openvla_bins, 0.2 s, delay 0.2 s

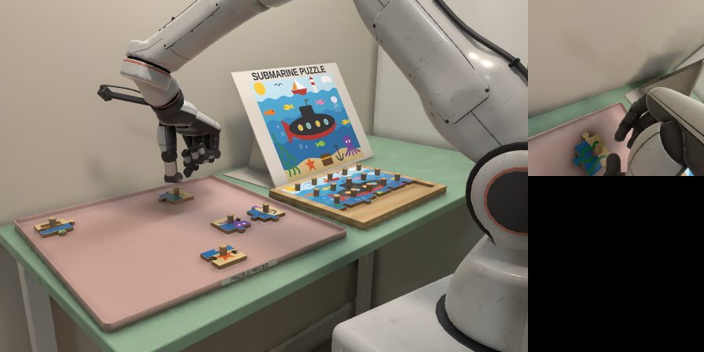R -174 10 1066, 2 96 29, 35 -28 90, 10, tips 24 44 155, 25 89 156, 9 61 105, -14 57 94, -30 56 84. Base. Camera 374, -1 -95 -30

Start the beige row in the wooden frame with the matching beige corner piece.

127 131 129 128 128 128 18 128 128 128 128 128 128 128 128 128 128 128 128 128 128 128 128 128 128
